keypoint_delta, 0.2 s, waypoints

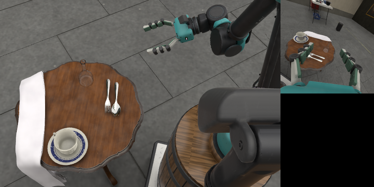R 79 819 741, -92 39 -8, -13 -10 99, 92. Camera 1699, 5 85 52, 100 -6 0

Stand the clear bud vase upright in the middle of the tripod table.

R448511505513528509516533497
